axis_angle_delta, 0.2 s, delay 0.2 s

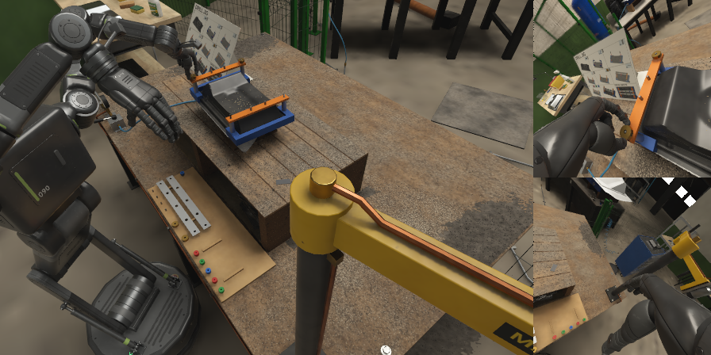R 429 71 639, 0 0 -100, 100 0 0, 96, tips 15 -12 123, 21 106 124, 4 106 125, -13 107 122, -28 104 102. L 151 659 399, 1 1 -100, 19 -98 -1, 5, tips 4 -33 125, 27 -62 126, 7 -45 69, -10 -42 62, -22 -41 56. Base. Camera 885 -399 1090, -27 63 -73, 94 33 -5

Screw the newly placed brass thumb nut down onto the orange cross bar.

right position: 0.0 0.0 0.0; rotation: -0.01 1.00 -0.03 0.1
left position: 0.0 0.0 0.0; rotation: 0.03 -0.04 -1.00 0.1; gripper: 0.5; thumb: -0.6 0.1 0.0; index: 0.5 -0.1 0.0; middle: 0.0 0.0 -0.1; ring: 0.0 0.0 0.0; little: 0.1 0.0 -0.1
base: 0.0 0.0 0.0
